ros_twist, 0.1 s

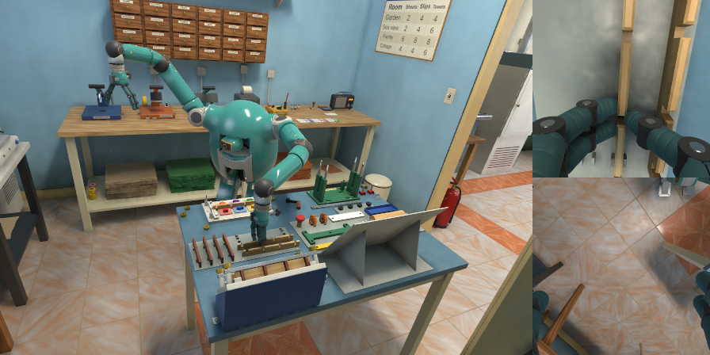R 373 -481 407, 0 0 -100, 0 100 0, 126, tips 0 -75 146, 12 74 147, -12 74 147. L 647 281 36, 1 0 -100, 81 58 1, 5, tips 0 11 146, 12 -10 147, -12 -11 147. Base. Camera 1600 472 805, -88 -17 -45, -24 97 9

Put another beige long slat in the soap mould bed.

right_twist: {linear: {x: 0.000, y: 0.000, z: 0.000}, angular: {x: 0.00, y: 0.00, z: 0.00}}
right_gripper: {position: 0.126}
right_thumb: {thumb_x: 0.000, thumb_y: 0.000, thumb_z: 0.000}
right_index: {index_x: 0.000, index_y: 0.000, index_z: 0.000}
right_middle: {middle_x: 0.000, middle_y: 0.000, middle_z: 0.000}
left_twist: {linear: {x: 0.000, y: 0.000, z: 0.006}, angular: {x: 0.00, y: 0.00, z: 0.00}}
left_gripper: {position: 0.000}
left_thumb: {thumb_x: 0.000, thumb_y: -0.080, thumb_z: -0.045}
left_index: {index_x: 0.000, index_y: 0.056, index_z: -0.028}
left_middle: {middle_x: 0.000, middle_y: 0.060, middle_z: -0.031}
cmd_vel: {linear: {x: 0.000, y: 0.000}, angular: {z: 0.00}}
